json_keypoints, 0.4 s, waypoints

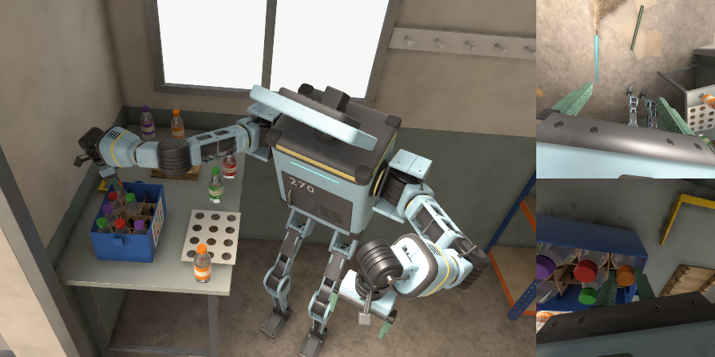R 378 -655 164, -17 12 -98, -59 -81 0, 30. L 528 307 377, 0 0 -100, 0 -100 0, 110. Base. Camera 1113 356 1255, -66 -35 -66, -52 85 7
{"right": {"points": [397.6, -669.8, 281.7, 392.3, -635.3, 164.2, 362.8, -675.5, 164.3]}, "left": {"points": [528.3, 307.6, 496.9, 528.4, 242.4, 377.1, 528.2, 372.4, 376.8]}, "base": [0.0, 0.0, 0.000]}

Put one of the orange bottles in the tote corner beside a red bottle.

{"right": {"points": [397.6, -669.8, 281.7, 397.2, -628.6, 164.2, 357.9, -682.2, 164.3]}, "left": {"points": [528.2, 307.7, 496.9, 528.4, 242.5, 377.0, 528.2, 372.5, 376.8]}, "base": [-0.1, -0.2, 0.000]}
